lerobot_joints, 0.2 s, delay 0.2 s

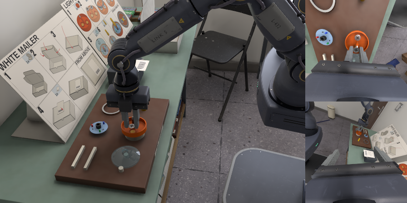R joints 6 18 3 98 45 74 43, 446 -88 317, 0 90 -43, 89 20 40, 110. L joints 19 35 -10 82 -15 55 84, 488 437 81, 0 0 -100, -97 -22 0, 18. Torso joints 496. Base. Camera 149 1024 670, 33 -72 -61, -92 -38 -5
{"right_j1.pos": 6.4, "right_j2.pos": 17.9, "right_j3.pos": 3.3, "right_j4.pos": 97.6, "right_j5.pos": 45.4, "right_j6.pos": 74.0, "right_j7.pos": 43.2, "right_grip.pos": 100, "left_j1.pos": 18.7, "left_j2.pos": 35.2, "left_j3.pos": -10.0, "left_j4.pos": 82.0, "left_j5.pos": -14.7, "left_j6.pos": 55.1, "left_j7.pos": 84.1, "left_grip.pos": 17, "t1.pos": 495.8, "forward.pos": 0.0, "left.pos": 0.0, "turn_left.pos": 0.0}

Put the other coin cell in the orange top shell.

{"right_j1.pos": 6.4, "right_j2.pos": 17.9, "right_j3.pos": 3.3, "right_j4.pos": 97.6, "right_j5.pos": 45.4, "right_j6.pos": 74.0, "right_j7.pos": 43.2, "right_grip.pos": 100, "left_j1.pos": 18.8, "left_j2.pos": 35.7, "left_j3.pos": -10.1, "left_j4.pos": 82.3, "left_j5.pos": -14.7, "left_j6.pos": 54.3, "left_j7.pos": 84.3, "left_grip.pos": 11, "t1.pos": 495.8, "forward.pos": 0.1, "left.pos": 0.0, "turn_left.pos": 0.0}
